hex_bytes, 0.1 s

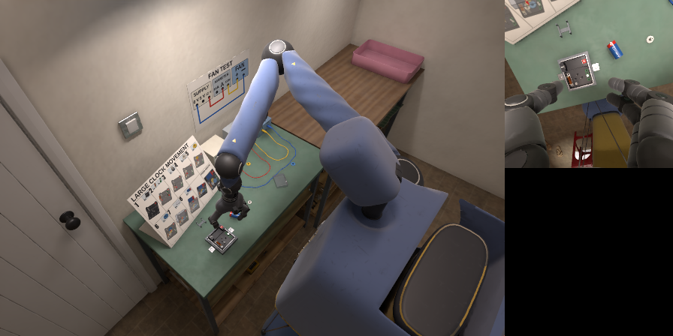R -103 1083 656, -9 99 6, 86 5 50, 77, tips 0 -57 177, 15 42 172, -15 43 174. Base. Camera 1233, 0 76 65, 100 1 0

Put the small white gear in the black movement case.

8368448018378298829CE8008307E08007D27ED8007CD7DE800800800
